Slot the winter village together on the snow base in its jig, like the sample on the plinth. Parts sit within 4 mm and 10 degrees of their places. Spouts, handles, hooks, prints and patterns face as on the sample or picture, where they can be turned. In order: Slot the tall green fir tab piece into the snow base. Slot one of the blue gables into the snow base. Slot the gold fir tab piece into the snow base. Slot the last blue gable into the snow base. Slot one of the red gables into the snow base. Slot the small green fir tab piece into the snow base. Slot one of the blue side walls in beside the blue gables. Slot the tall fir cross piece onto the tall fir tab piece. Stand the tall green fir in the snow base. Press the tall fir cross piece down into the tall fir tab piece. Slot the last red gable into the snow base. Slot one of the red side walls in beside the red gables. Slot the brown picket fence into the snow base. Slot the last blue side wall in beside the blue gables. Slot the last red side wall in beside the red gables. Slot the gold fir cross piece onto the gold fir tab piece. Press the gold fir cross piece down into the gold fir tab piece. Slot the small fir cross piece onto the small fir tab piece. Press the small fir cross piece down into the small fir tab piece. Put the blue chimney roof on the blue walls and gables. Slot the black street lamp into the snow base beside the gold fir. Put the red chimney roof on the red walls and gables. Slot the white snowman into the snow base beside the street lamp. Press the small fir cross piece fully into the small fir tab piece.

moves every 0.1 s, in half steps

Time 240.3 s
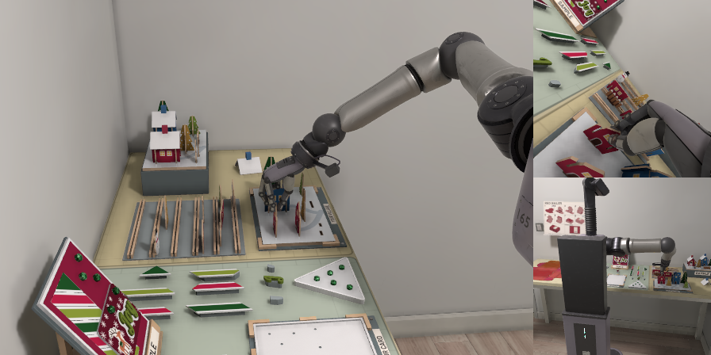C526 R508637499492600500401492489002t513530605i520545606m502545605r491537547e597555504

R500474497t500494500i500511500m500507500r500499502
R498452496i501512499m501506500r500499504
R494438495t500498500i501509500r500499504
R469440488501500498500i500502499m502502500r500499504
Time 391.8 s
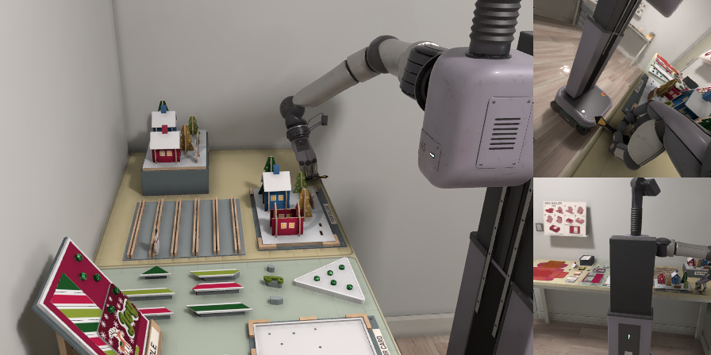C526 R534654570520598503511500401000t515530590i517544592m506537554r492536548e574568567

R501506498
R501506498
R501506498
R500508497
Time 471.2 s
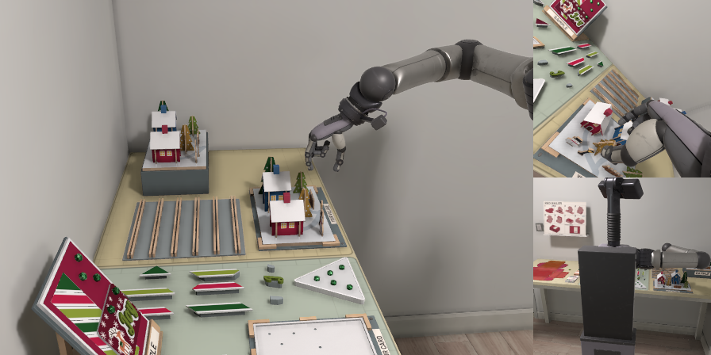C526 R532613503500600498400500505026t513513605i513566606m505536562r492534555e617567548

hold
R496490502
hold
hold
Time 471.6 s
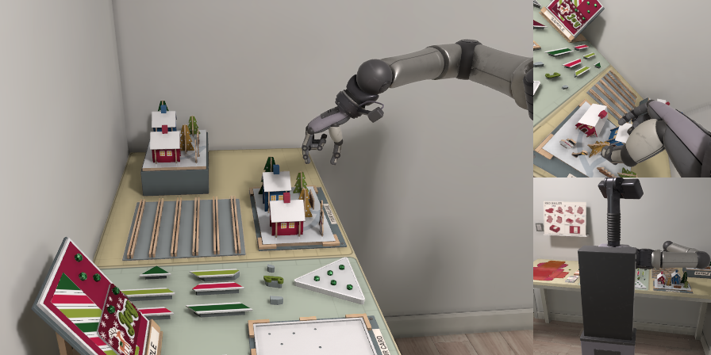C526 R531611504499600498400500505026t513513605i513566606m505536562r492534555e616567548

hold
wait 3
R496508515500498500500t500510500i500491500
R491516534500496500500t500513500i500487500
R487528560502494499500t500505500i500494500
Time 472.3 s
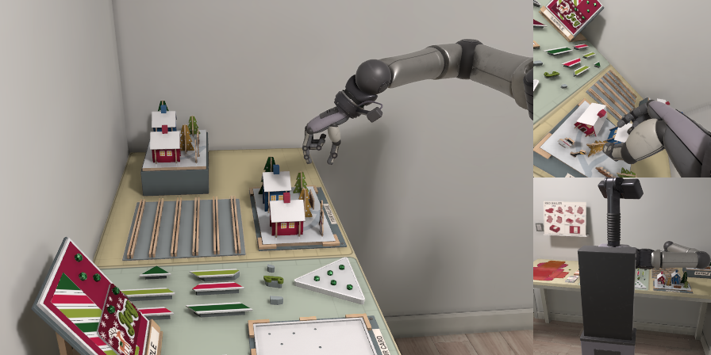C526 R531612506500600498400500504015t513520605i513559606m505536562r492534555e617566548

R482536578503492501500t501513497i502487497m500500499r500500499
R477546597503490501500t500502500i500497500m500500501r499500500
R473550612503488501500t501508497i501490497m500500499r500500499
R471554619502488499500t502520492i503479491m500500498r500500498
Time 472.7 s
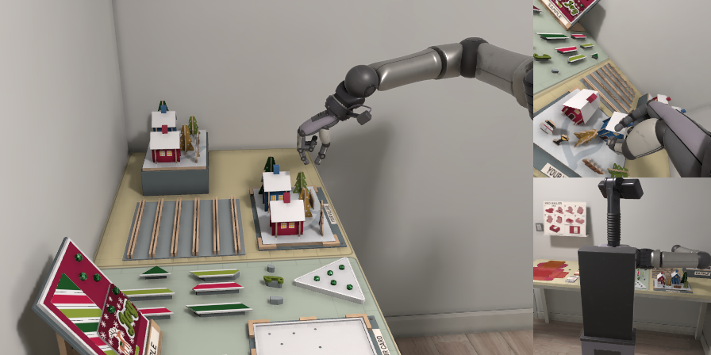C526 R527618519500600498400500499003t513527604i514550605m505536562r491534555e620566549

R472554621502488499500t500503499i500497499m500501500r501500500
R473552614503490501500t500507498i500495498m500500499r500500499
R477546602503490501500t499492503i498510503m500500502r500500502
R480542585503492501500
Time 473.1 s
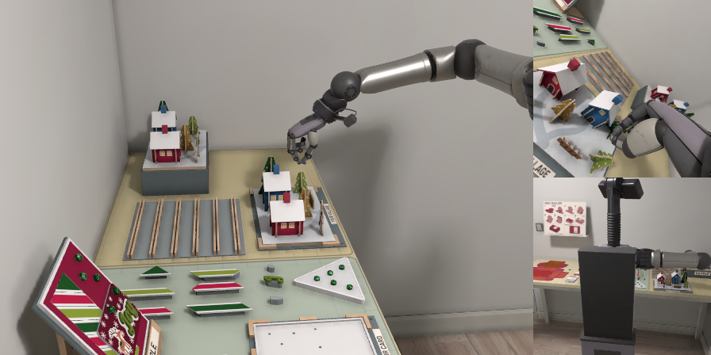C526 R523627538500600499400500493000t513533602i514544603m505537561r492534554e618567549

R486538567503492501500
R491536543
R495532524
R498522510
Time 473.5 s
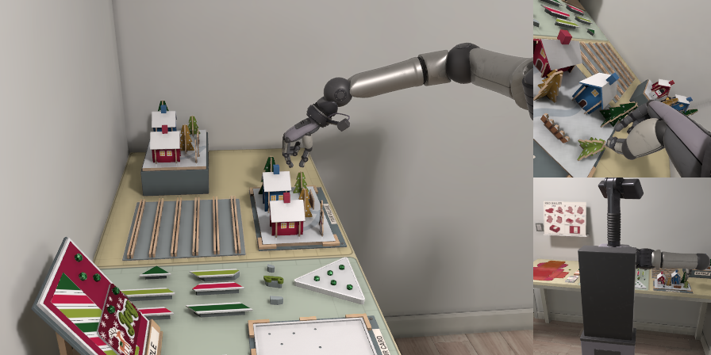C526 R521633546500600500401500489006t513526605i513552605m505537563r492534556e616569548

hold
hold
hold
hold
hold
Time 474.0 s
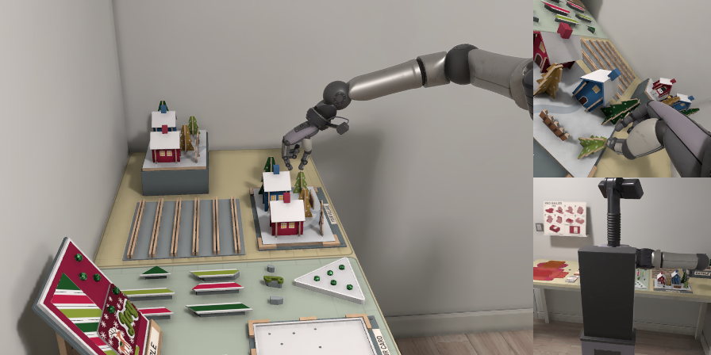C526 R521634547500600500401500489006t513526605i513552605m505537563r492534556e615569548

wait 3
R501500497
hold
R501502497
R501504497
R501506497
R501508497
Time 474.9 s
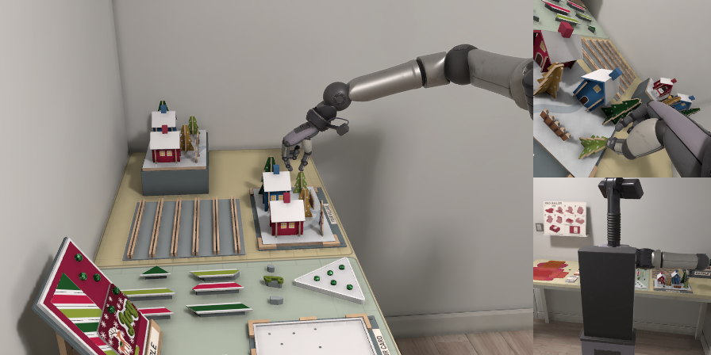C526 R521635547500600500401500489006t513526605i513552605m505537563r492534556e615570548

R502506495
R502504495
R504506494
R502506495
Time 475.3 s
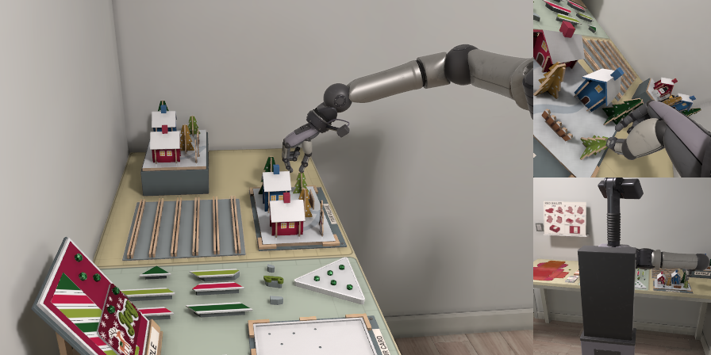C526 R521636546500600500401500489006t513526605i513552605m505537563r492534556e615570548

R502508495
R502508495
R502508495
hold
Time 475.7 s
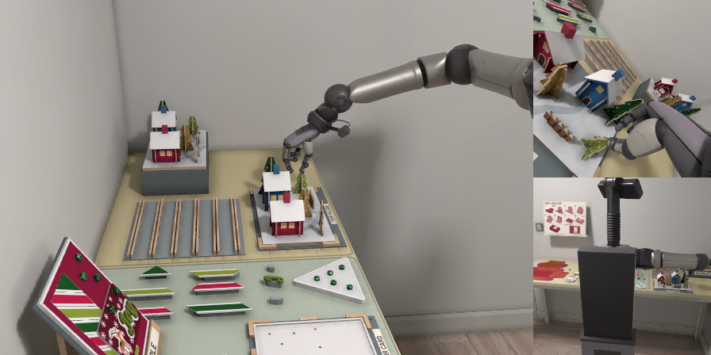C526 R521636546500600500401500490006t513526604i513552605m505537563r492534556e615570548

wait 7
R501502497
R501498497
R499494498
R499490498
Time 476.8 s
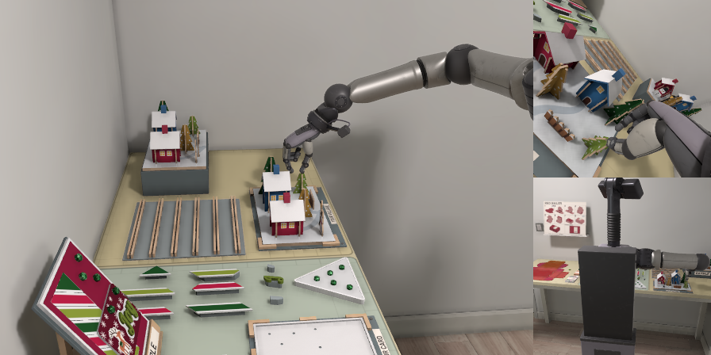C526 R521636546500600500401500489006t513526604i513552605m505537563r492534556e615569548

R501484497
R501478497
R501480497
hold
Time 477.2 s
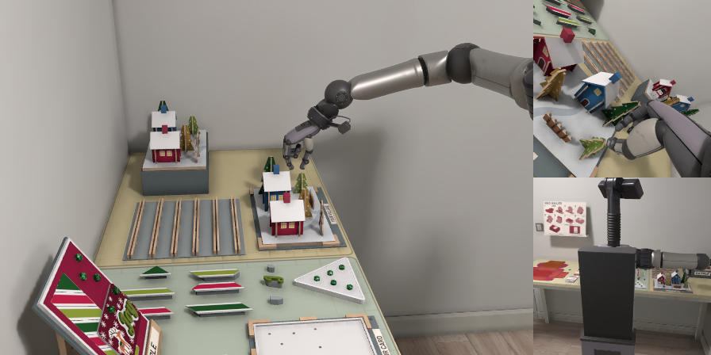C526 R521633546500600500401500489006t513526605i513552605m505537563r492534556e616569548

hold
hold
hold
R499484498t500496500i500505500
R499466498t500488500i500513500
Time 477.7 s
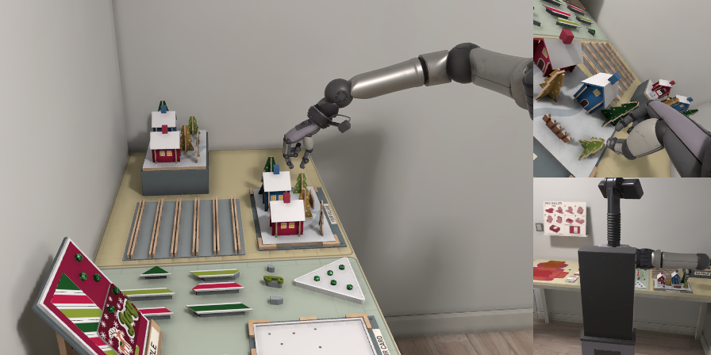C526 R521632546500600500401500489007t513525605i513553605m505537563r492534556e616569548

R492444497t500487500i500513500
R485426496t500491500
R476416495
R472412495
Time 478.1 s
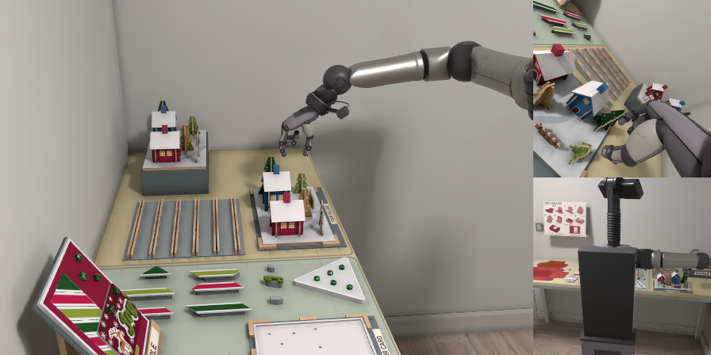C526 R519623545500600500401500489025t512513605i513566605m505537563r492534556e616568548

R474420496
R478432494
R487456495
R492474497
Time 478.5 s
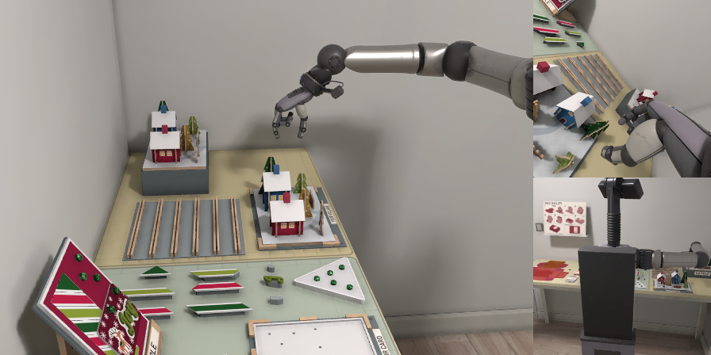C526 R516612545500600500401500489026t512513605i513566605m505537563r492534556e613567547

hold
R499496498
hold
hold
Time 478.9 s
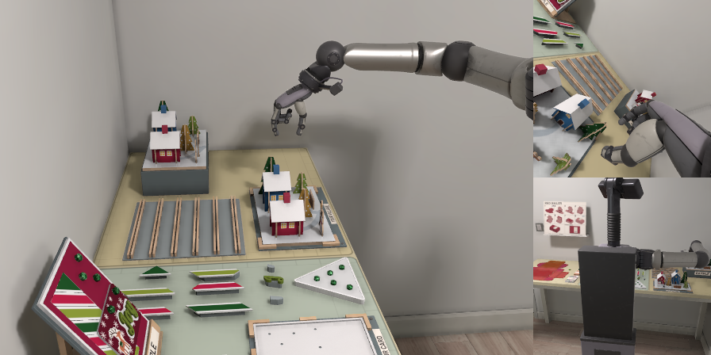C526 R515611545500600500401500489026t512513605i513566605m505537563r492534556e612567547

hold
hold
hold
hold
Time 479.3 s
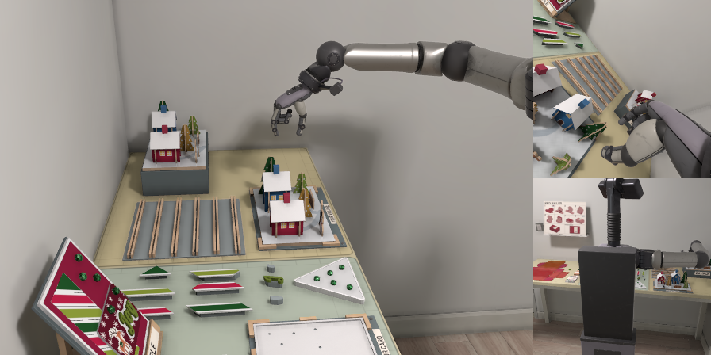C526 R515611545500600500401500489026t512513605i513566605m505537563r492534556e612567547

hold
hold
hold
hold
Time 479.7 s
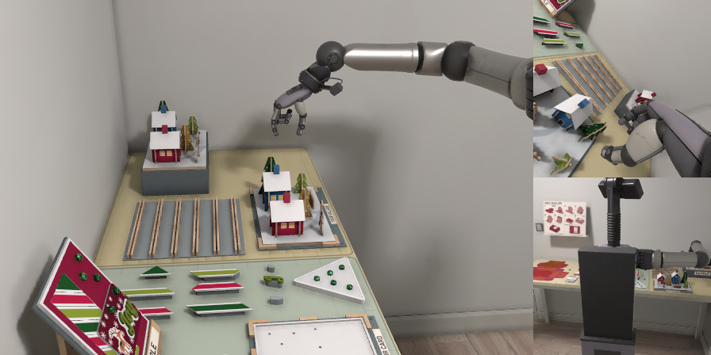C526 R515611545500600500401500489026t512513605i513566605m505537563r492534556e612567547

done
